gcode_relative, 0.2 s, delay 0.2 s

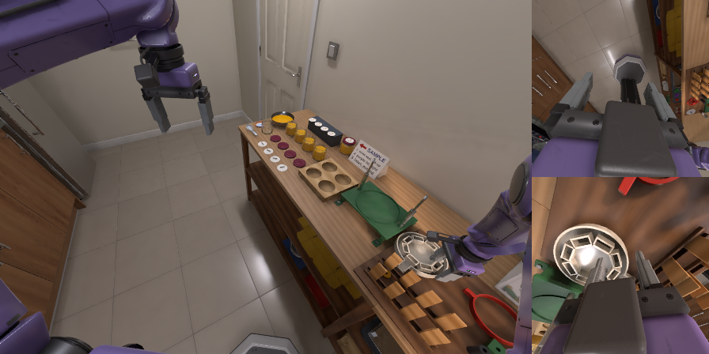R 414 -516 70, 1 -1 -100, -98 19 -1, 53. L 493 227 482, 0 0 -100, 0 -100 0, 94. Base. Camera 130 9 707, 70 8 -71, 11 -99 0

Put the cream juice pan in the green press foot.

G4 P0
